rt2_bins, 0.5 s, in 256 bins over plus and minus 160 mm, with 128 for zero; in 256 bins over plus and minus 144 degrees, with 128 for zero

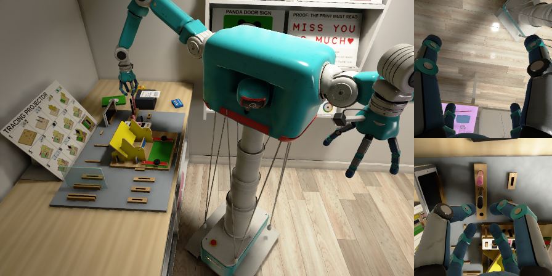R 132 -678 181, -1 0 -100, 17 99 0, 30, tips 0 -22 123, 22 0 123, 0 21 123, -21 0 123. L 265 390 464, 0 0 -100, 0 -100 0, 126, tips 0 73 123, 73 0 123, 0 -73 123, -73 0 123. Base. Camera 829 377 862, -61 -47 -63, -62 78 2

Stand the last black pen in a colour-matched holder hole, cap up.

0 130 125 106 128 128 128 223 128 134 128 121 128 128 128 121 128 135 128 128 128 128 128 128 128 128 0 128 128 128 128 128 128 128 128 128 128 128 128 128 128 128
